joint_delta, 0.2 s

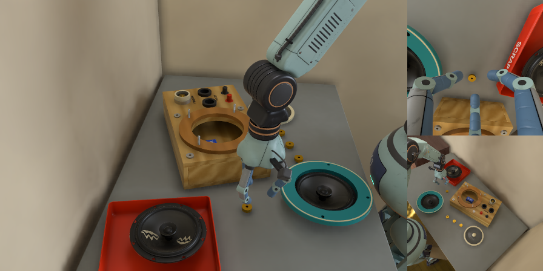R joints -37 30 108 -4 38 33, 382 294 112, 1 1 -100, 99 13 1, 49, tips 0 -32 146, 28 16 147, -28 16 146. Torso joints 318. Base. Camera 318 918 688, 23 -78 -58, -96 -28 1

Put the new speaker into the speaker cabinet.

R496440614495454490499t500499500i500500500m500500500 B500500500
